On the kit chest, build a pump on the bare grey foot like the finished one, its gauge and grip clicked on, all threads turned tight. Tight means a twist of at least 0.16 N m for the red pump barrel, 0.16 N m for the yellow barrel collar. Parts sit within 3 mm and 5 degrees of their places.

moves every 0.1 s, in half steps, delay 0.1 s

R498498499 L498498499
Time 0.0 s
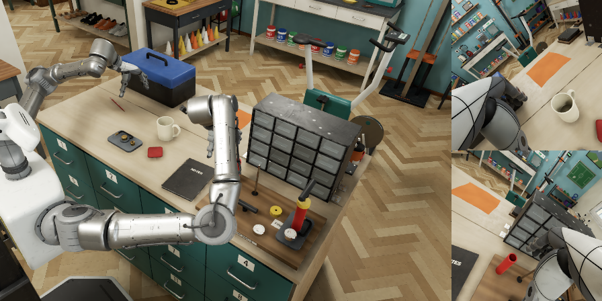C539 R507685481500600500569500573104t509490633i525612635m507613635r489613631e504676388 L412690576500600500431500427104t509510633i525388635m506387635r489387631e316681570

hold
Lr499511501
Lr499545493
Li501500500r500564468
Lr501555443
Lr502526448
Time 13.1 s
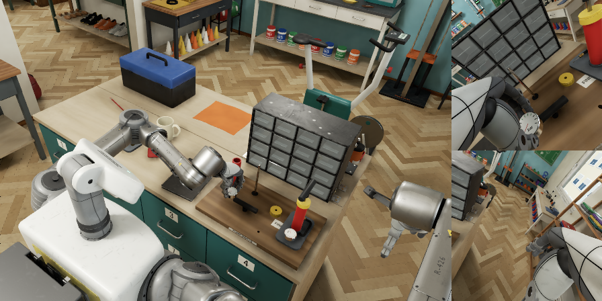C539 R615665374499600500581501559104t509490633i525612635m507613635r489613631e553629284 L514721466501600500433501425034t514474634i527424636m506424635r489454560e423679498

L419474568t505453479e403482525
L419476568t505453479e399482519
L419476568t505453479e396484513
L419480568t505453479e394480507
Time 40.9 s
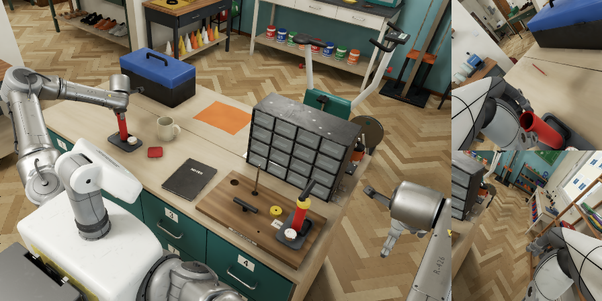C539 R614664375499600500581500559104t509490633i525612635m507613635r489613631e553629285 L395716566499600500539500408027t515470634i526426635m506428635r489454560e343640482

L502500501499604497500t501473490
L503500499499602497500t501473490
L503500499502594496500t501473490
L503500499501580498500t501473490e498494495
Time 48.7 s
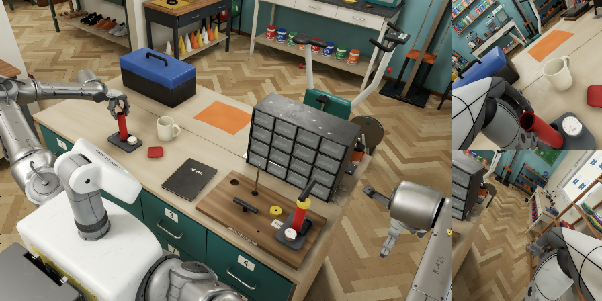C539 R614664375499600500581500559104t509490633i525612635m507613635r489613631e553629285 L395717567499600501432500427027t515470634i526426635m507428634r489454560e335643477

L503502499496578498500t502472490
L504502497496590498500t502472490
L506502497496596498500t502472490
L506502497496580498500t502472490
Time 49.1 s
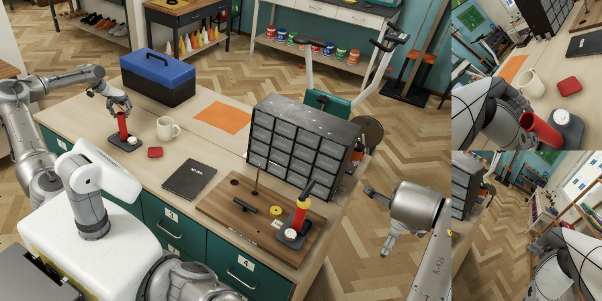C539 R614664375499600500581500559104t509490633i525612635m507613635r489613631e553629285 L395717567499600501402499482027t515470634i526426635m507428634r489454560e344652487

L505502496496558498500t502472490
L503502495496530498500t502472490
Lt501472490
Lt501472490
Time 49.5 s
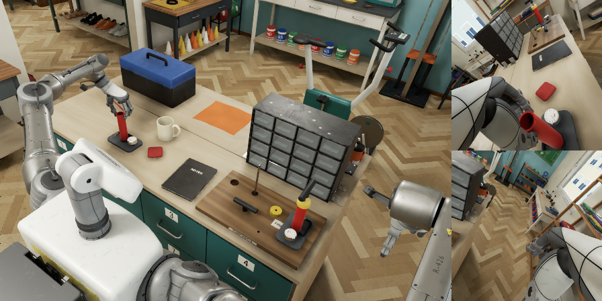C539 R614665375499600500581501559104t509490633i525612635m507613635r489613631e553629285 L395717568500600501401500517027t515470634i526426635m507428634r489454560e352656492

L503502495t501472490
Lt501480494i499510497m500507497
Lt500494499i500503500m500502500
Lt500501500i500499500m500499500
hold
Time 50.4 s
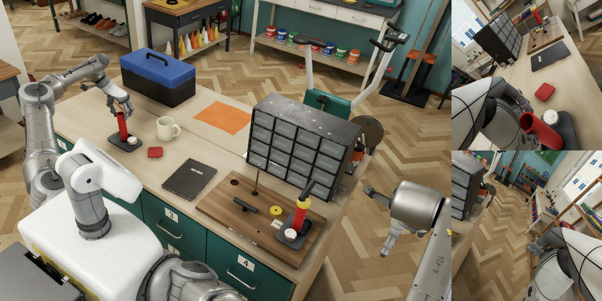C539 R614664375499600500581500559104t509490633i525612635m507613635r489613631e553629284 L395717567500600500401500517034t514475634i526424635m507426635r489454560e352656492

L499498497500496500500t500501500
L499498497500476500500t499505500i500497500m500496500r500502504
L499498497500452500500r500501506
L496496498500424500500t500503500m500497501r500500507e437466453
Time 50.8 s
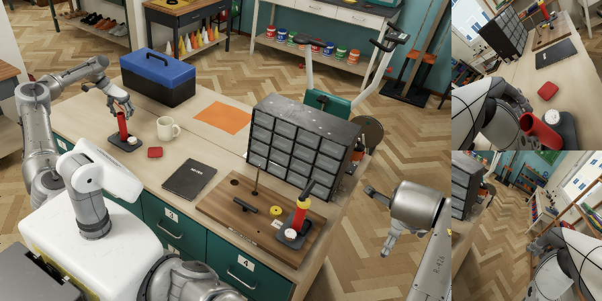C539 R615665375499600500581501559104t509490633i525612635m507613635r489613631e553629284 L396717567499600500400499499042t514479634i526420635m507421635r489455563e347654488

L495496497500406500500r500501506
L496496495501410498500r500501505e448462450
L500498496503418499500
L502498496503424499500r500501502
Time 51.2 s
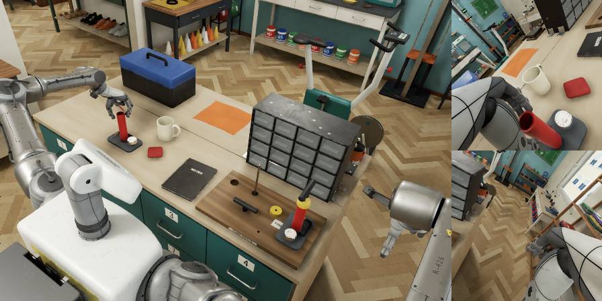C539 R614664374499600500581500559104t509490633i525612635m507613635r489613631e553630285 L395717567499600499422498438044t514480634i526419635m507420635r489456570e335646478

L502498496503426499500
L502498496503424499500
L501498498503418499500
L501498498503410499500
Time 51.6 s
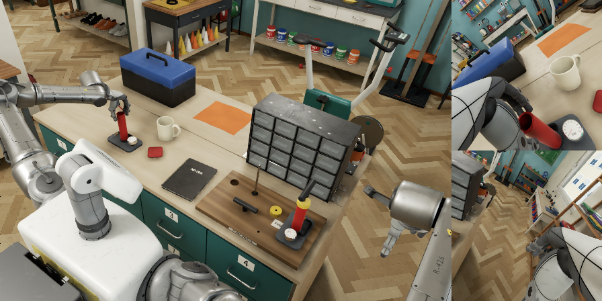C539 R614664375499600500581501559104t509490633i525612635m507613635r489613631e553630285 L395717567500600499462499408044t514480634i526419635m507420635r489457571e332645475

L501498498502402501500e535494528
L501498498502396501500
L500496500502396501500
L498498499499394502500e582492550
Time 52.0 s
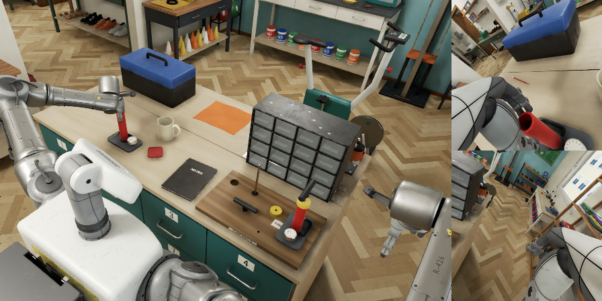C539 R615665375499600500581501559104t509490633i525612635m507613635r489613631e553629285 L395717567501600500543500410044t514480634i526419635m507420635r489457571e342645483

L499498497499394502500
L501496498498394504500
L499498497498394504500e609500546
L499500497498394504500
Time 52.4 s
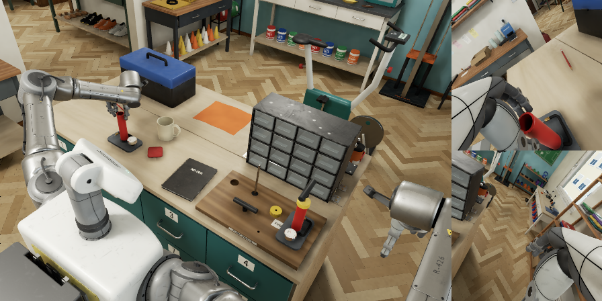C539 R615665375499600500581500559104t509490633i525612635m507613635r489613631e553629285 L395717567501600501595499469044t514480634i526419635m507420635r489457571e362644493

L502496496499394502500t500497501i500503500m500503500
L500498496497394501500t500498500i500502500m500501500e612522532
L499500497497406501500t501489498i499506499m500506498r500499498e612518523
L502496496497426501500t500498500i500502500m500502500r500499500e594524516
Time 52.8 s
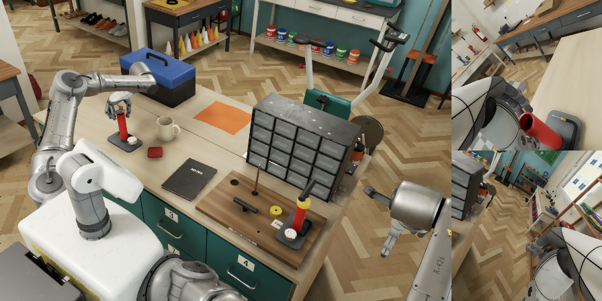C539 R615665375499600500581500559104t509490633i525612635m507613635r489613631e553629284 L395717567500600501590500543038t514476634i526422635m507422635r489457571e383647499

L500496496497452501500t500495499i500503499m500503499
L499498497500478500500t500488498i500506499m500505499r500500498
Lt500501500i500499500m500499500r500501501
Lt499504501i500499501m500498501
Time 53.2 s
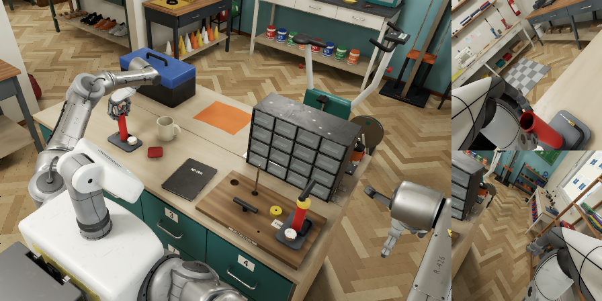C539 R615665375499600500581500559104t509490633i525612635m507613635r489613631e553629284 L396716567500600500578500563030t515471633i526425635m507426634r489456569e390650500

Lt500495499i499502500m500502500r500500501
Lt501482495i499509498m500509497r500500497
Lt503470490i498515496m500514495
Lt502473491r500500497
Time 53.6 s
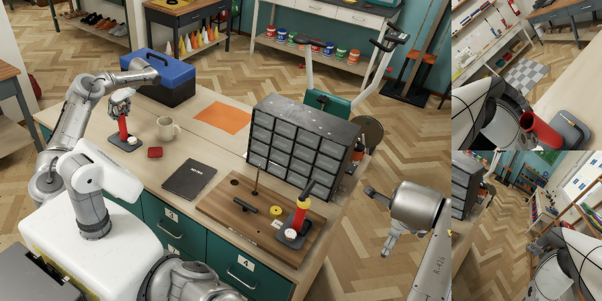C539 R615665375499600500581501559104t509490633i525612635m507613635r489613631e553629284 L396717567500600500578500562028t515470633i525425635m507427634r489457569e390650500

L496498498500510500500t502474491i498514496m499512496r500500497
L496498498500530500500t502474491i498515496r500500497
L495498497500556500500t502474491r500500497e464464488
L494498499500584500500t502475491r500499497
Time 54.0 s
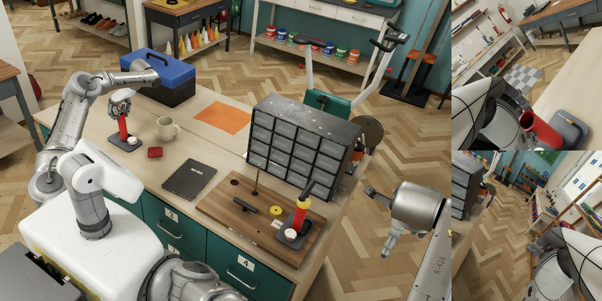C539 R615665375499600500581501559104t509490633i525612635m507613635r489613631e553629284 L396717567500600500590500543027t515469633i525425635m506428634r489457565e385646499

L494498499500600500500t502474491r500499497
L496498500501604498500t502474491r500499497
L497498501501606498500t502474491r500499498e410474466
L497500501501606498500t501474491r500499498
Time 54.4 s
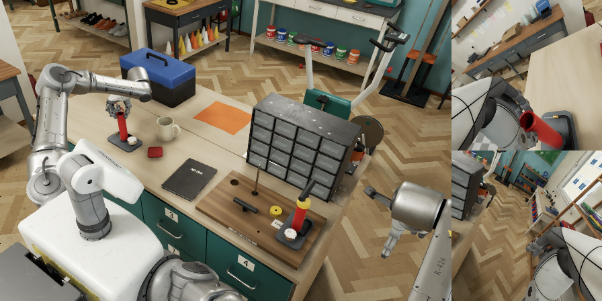C539 R615665374499600500581501559104t509490633i525612635m507613635r489613631e553629284 L395717566500600500597500478027t515470633i525426635m506428634r489456562e371640494

L497500501501606498500t501474491r500499499
L497500501501606498500t501474491r500498499
L499500502501606498500t501474491e413510454
L499500502501606498500t501474491
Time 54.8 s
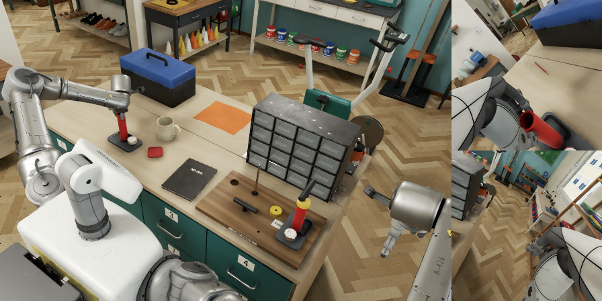C539 R614664375499600500581500559104t509490633i525612635m507613635r489613631e553630285 L395717567499600500543500410027t515470633i525426635m506428634r489453560e345639482

L500500500501604498500t501474491
L502500501499598497500t501474491
L502500501499594497500t501474491e476500481
L503500499501584498500t500474491
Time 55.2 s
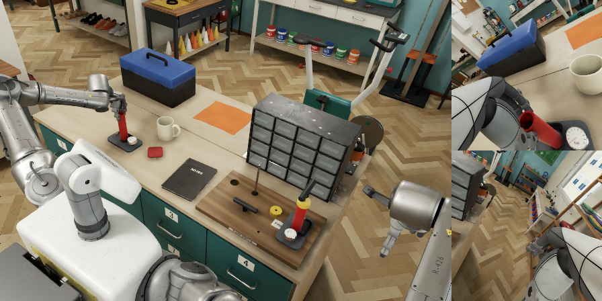C539 R614664375500600500581500559104t509490633i525612635m507613635r489613631e554630285 L394717567499600499469499405027t515470633i525426635m505428634r489453560e334641475

L504500500501576498500t500474491m501510497
L504500500498572499500t500473491e508520515
L504500500498572499500t500473491e510536524
L504500497498576499500t500473491i499513497e520542531
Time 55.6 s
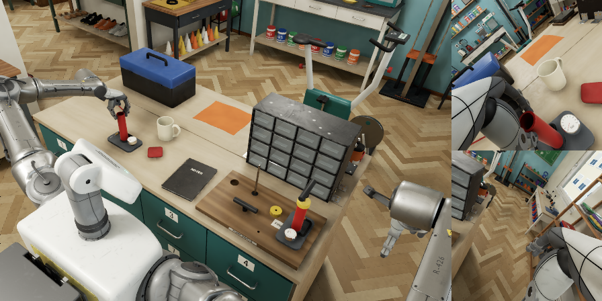C539 R614664375499600500581500559104t509490633i525612635m507613635r489613631e553629285 L394717567499600500423499436027t515470633i525426635m506429634r489453560e335645478

L505500496498582499500t500473491
L506502497498594499500t500473490
L507502495496592498500t500473490i498513496
L506502494496574498500t500473490
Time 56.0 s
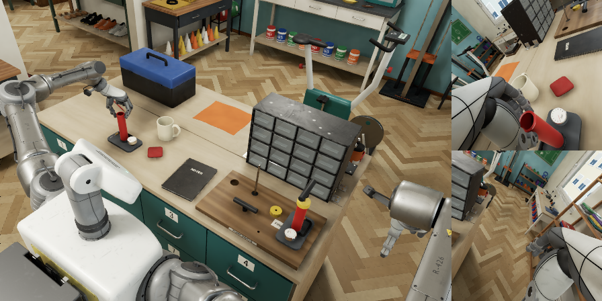C539 R614664375500600500581500559104t509490633i525612635m507613635r489613631e553630285 L395717568500600501400500496027t515470633i526426635m507429634r489453560e346653488

L506502494496548500500t500473490
Lt500473491
Lt500473491
Lt500473491
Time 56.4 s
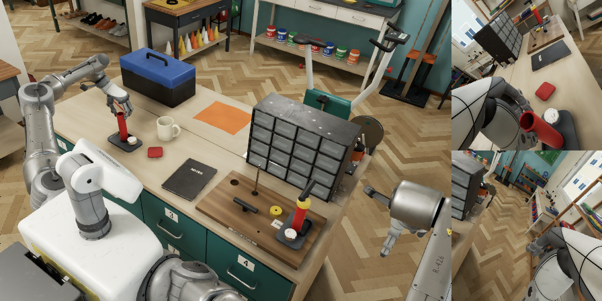C539 R614664375499600500581500559104t509490633i525612635m507613635r489613631e553629285 L395717568500600501401500517027t515470633i525426635m507429634r489453560e352656492

Lt500473491
L504500493498502499500t500486496i499507498m500505498
Lt500499500i500501500m500501500
Lt500501500i500499500m500499500
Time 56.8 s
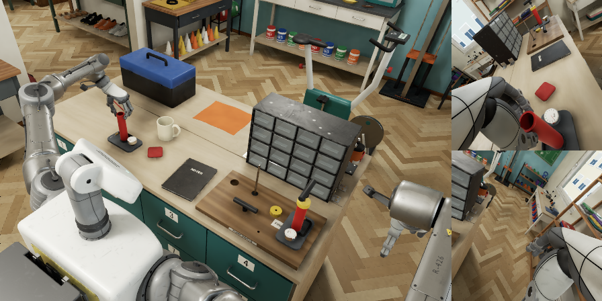C539 R614664375499600500581500559104t509490633i525612635m507613635r489613631e553630285 L395717568501600501402500518028t515472634i525426635m506429634r489453560e352656492

hold
Lt500499500i500498500m500498500
Lt500499500i500498500
L500500496t500501499i500497500m500497500
Li500499500
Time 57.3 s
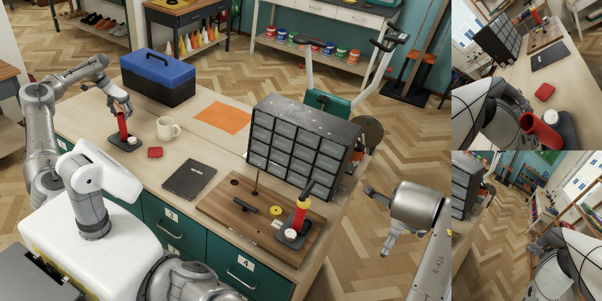C539 R614664375499600500581500559104t509490633i525612635m507613635r489613631e553630285 L395717567500600500402500518033t514475634i526424635m506427635r489453560e352656492

L500498496500488500500t500502499i500498500m500496500
L499498497500466500500t499504500i500497500m500495500r500502505
L497496496500440500500t499504500e446470465
L495496497502414501500t499503501m500497501r500501506
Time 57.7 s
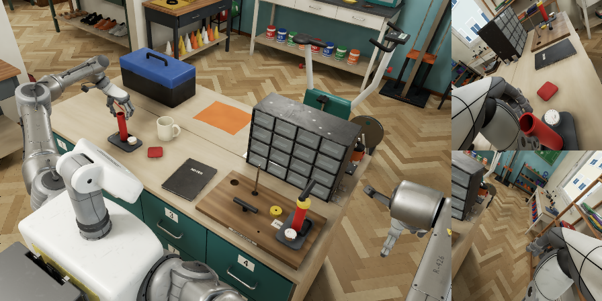C539 R615665375499600500581501559104t509490633i525612635m507613635r489613631e553629284 L396718567500600500400500500041t514478633i526421635m506422635r489454563e345653487

L496496495502406501500t500501501r500501506
L497498496501414498500r500501505e455468456
L501498498501422498500t500499500r500502504
L501498498503424499500r500501502
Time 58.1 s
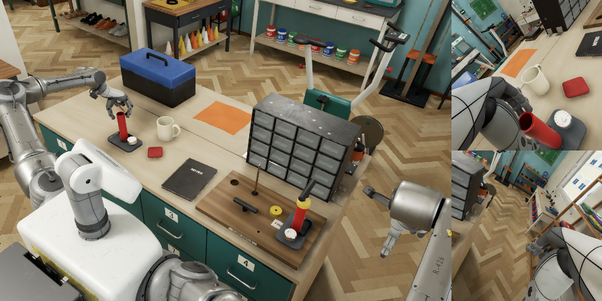C539 R614664374499600500581500559104t509490633i525612635m507613635r489613631e553629285 L395717567499600499421499439044t514480634i526420635m506420636r489456570e335646478

L502498496503424499500
L502496496503424499500
L499498497503416499500
L499500497502406501500e525496520
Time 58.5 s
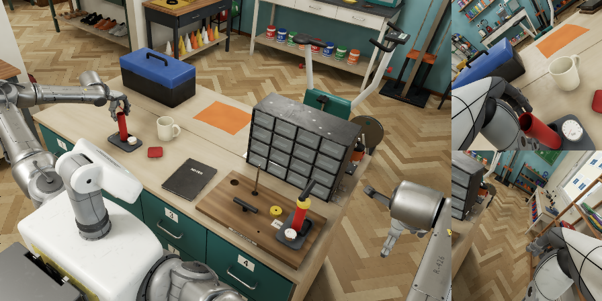C539 R614664375499600500581501559104t509490633i525612635m507613635r489613631e553629285 L395717567500600499467499406043t514479634i526420635m506420636r489457571e332646476

L501498498502398501500
L502496501502396501500
L500498500500394500500
L499498497499394502500e589494554
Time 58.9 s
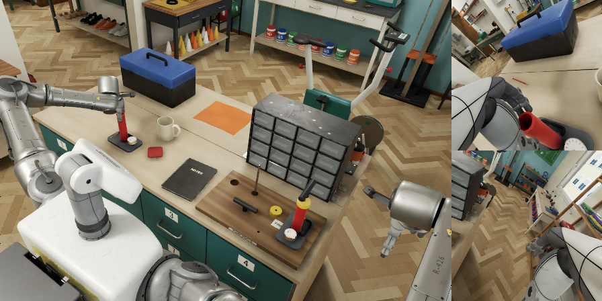C539 R615665375499600500581500559104t509490633i525612635m507613635r489613631e553629285 L395717567501600500542500409043t514479634i526420635m506420636r489457571e343645484

L499498497498394504500
L499498497498394504500e605498549
L501498498498394504500e611500543
L501496498499394502500t500499500m500501499
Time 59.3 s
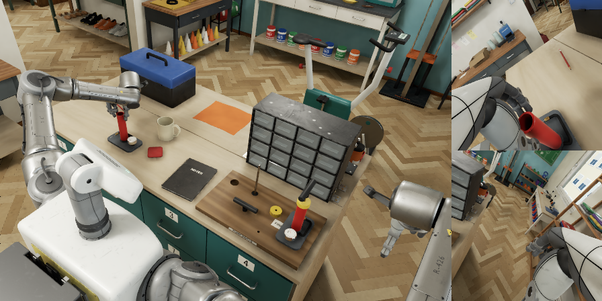C539 R615665375499600500581500559104t509490633i525612635m507613635r489613631e553629285 L395717567501600501594499467044t514479634i526420635m506420636r489457571e364644494

L502498496497394501500t501496500i500503500m500504499
L500500496497396501500t500494499i500502500m500503499e616522530
L500500496497414501500t500500501i500499500m500500501e611512521
L502494496499436502500t500499501i500501501m500501501
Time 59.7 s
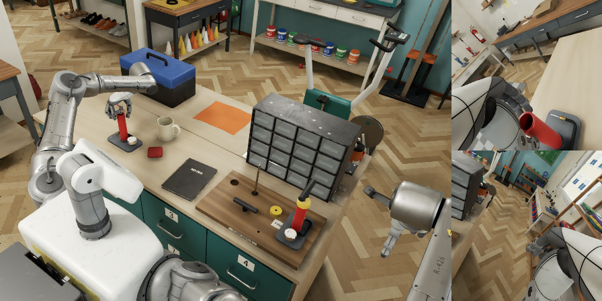C539 R614665375500600500581500559104t509490633i525612635m507613635r489613631e553629284 L395717567500600501591500542037t514475634i526422635m506423635r489457571e385647499

L502494496500464500500t500492499i500504500m500504500r500500499
L499498497498488499500t500499500i500499500m500501500r500500501
Li500501500
L496500498500500500500t500502500m500501500r500500501
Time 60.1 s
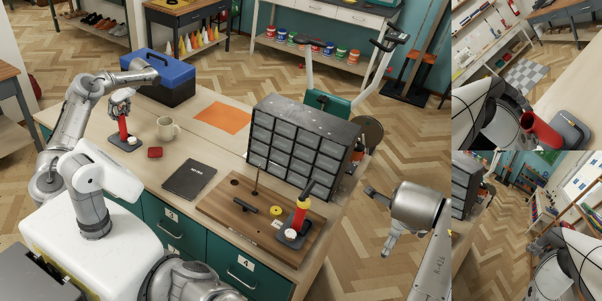C539 R615665374499600500581500559104t509490633i525612635m507613635r489613631e553629284 L396717567500600500578500562034t515473634i526422635m506424635r489457571e390650500

Li500499500m500505500
Li500499500
Lm500505500
Lt500497500i500502500m500501499
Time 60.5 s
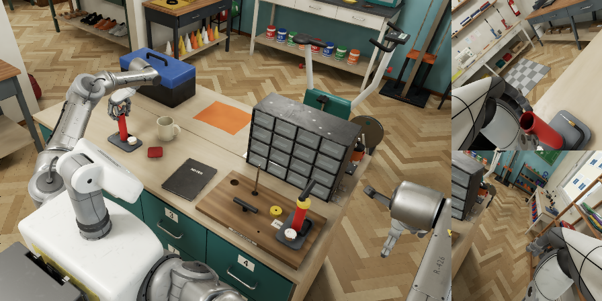C539 R615665375499600500581501559104t509490633i525612635m507613635r489613631e553629284 L396717567500600500578500562034t515474634i526422635m506427636r489457572e390650500

Lt501486497i499508498m500506497r500500497
Lt502476493i499513497m500511495
Lt501483495i499508498m500509497r500500497
Lt501484496r500500497
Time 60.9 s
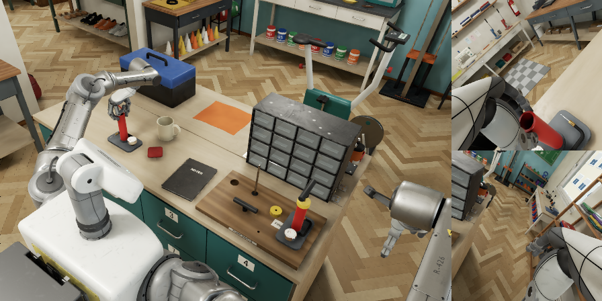C539 R615665375499600500581501559104t509490633i525612635m507613635r489613631e553629284 L396717567500600500578500562028t515470633i526425635m507428635r489457569e390650500

L496498498500518500500t501484496i499508499m500509497r500500497
L496498498500540500500t501483495r500500497
L496500498500568500500t501482494i499509498m500510496r500500497
L496500498501592498500t501480494i499510497m500511496r500499497e431452477
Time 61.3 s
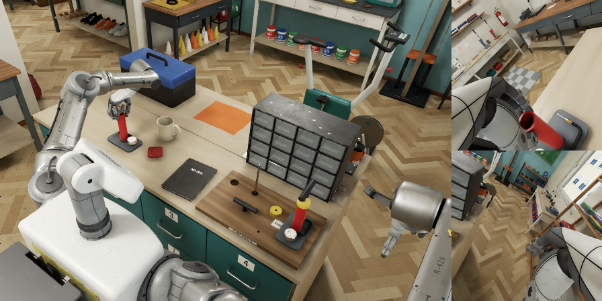C539 R615665374499600500581501559104t509490633i525612635m507613635r489613631e553629284 L396717567499600500593501536028t515470633i525425635m507428635r489457565e383646498

L496500500501602498500t501478493i499511497m499512496r500499497
L496500500501604498500t502475492i499512497m499513495r500499497
L497502501501604498500t502474491r500499498
L497502501501604498500t502474491r500499498e407492462
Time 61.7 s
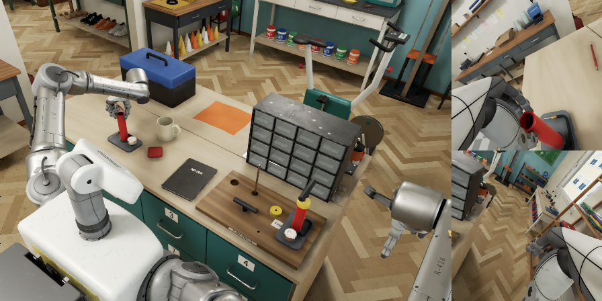C539 R615665374499600500581501559104t509490633i525612635m507613635r489613631e553629285 L395717566499600500592501460027t515470633i526426635m506429635r489455562e363639491

L499502502501606498500t502475491r500499499
L499502502499604497500t501475491r500498499
L499504502499604497500t501475492
L499504502501604498500t501476492i498512497e428514457
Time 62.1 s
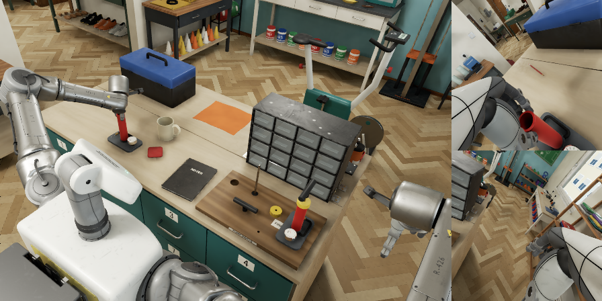C539 R614664374499600500581500559104t509490633i525612635m507613635r489613631e553629285 L395717567499600500535500406027t515470633i526426635m505429635r489453560e343640482

L500504500501602498500t501475492
L502504501499602497500t501475491
L502504501497592496500t501475492
L502504501499578497500t501475491
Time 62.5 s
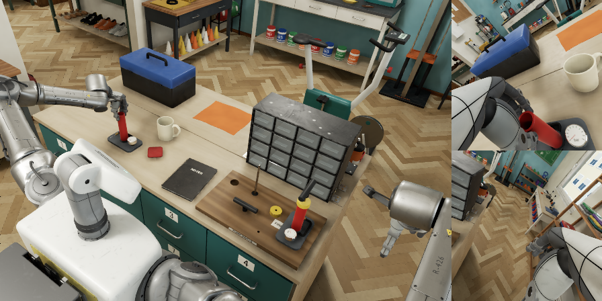C539 R614664375499600500581500559104t509490633i525612635m507613635r489613631e554629285 L395717567499600500461499408027t515470633i525426635m505429634r489453560e334642475

L502506501499570497500t501475491
L502506501498568499500t501475492e512522520
L503506499498572499500t501475492e515540528
L503506499496576498500t501474491
